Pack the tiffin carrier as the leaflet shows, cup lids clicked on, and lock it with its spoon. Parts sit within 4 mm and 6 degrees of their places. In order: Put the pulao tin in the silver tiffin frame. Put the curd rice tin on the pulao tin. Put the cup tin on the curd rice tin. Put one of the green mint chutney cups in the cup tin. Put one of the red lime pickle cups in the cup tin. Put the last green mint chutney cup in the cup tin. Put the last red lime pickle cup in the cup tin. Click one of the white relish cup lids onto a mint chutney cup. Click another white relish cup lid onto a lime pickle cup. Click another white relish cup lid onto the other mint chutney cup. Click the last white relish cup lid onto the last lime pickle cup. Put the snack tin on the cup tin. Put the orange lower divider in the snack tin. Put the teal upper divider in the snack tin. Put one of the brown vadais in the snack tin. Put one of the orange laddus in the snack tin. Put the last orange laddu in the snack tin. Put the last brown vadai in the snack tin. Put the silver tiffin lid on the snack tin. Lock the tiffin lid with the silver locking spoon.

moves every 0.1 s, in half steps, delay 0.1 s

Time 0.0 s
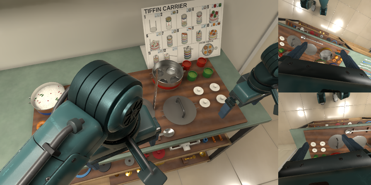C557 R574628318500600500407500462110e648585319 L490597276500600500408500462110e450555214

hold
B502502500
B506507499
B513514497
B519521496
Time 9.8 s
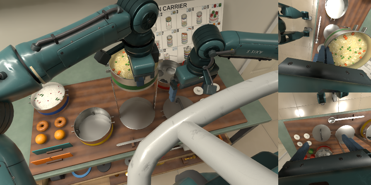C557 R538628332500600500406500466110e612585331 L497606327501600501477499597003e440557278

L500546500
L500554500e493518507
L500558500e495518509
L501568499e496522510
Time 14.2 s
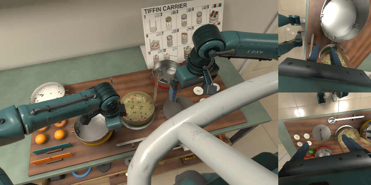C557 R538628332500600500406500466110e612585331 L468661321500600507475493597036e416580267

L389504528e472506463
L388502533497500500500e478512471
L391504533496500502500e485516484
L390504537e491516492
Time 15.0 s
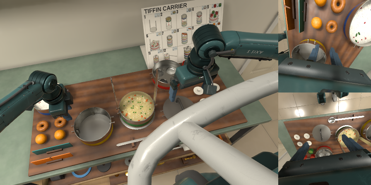C557 R538628332500600500406500466110e612585331 L421663334501600503476498597036e411587262

L412510530496500502500
L429510527
L447508519499502501500
L464506516
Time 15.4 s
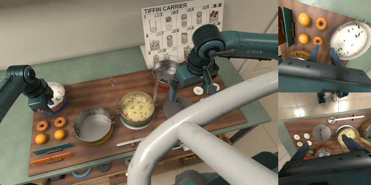C557 R538628332500600500406500466110e612585331 L403665340501600500476500597036e415593268

L479504508
L492502503
hold
hold
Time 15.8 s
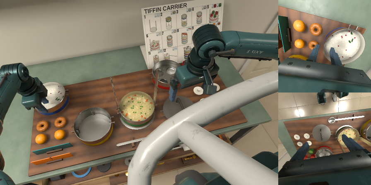C557 R538628332500600500406500466110e612585331 L399665341500600500477500597036e416594270

hold
hold
L500518500
L501534499
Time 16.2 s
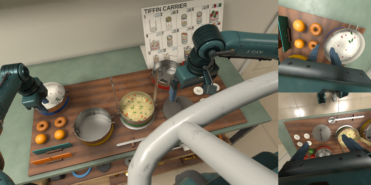C557 R538628332500600500406500466110e612585331 L399666341500600500477500597036e417595270

L501540499
L501532499500500500492
L500522500
L500512500
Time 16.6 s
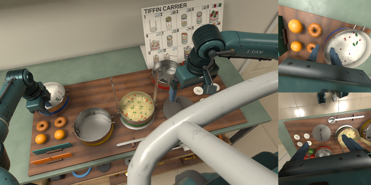C557 R538628332500600500406500466110e612585331 L399673341500600500477500597029e417599271

hold
L500504500
hold
L500504500499500499472
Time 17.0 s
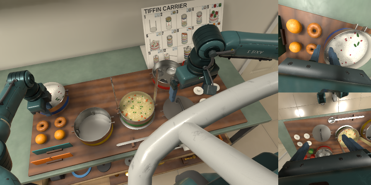C557 R538628332500600500406500466110e612585331 L399674341500600500477500597028e417599271

hold
hold
hold
hold
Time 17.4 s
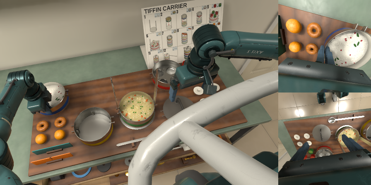C557 R538628332500600500406500466110e612585331 L399674341500600500476500597003e418599271

L501504499500500500500
L503492500e499484499
L507470498
L520442499
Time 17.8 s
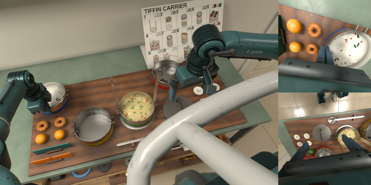C557 R538628333500600500406500466110e612585331 L400672341501600498477502597003e417597271

L535414503
L552402499
L562404498
L568408497e494444480
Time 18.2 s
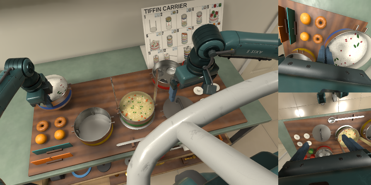C557 R538628332500600500406500466110e612585331 L410654340500600499476501597003e415586267

L573410497e501444487
L575412498e507448493
L575414498e510454495
L575414498e514456499
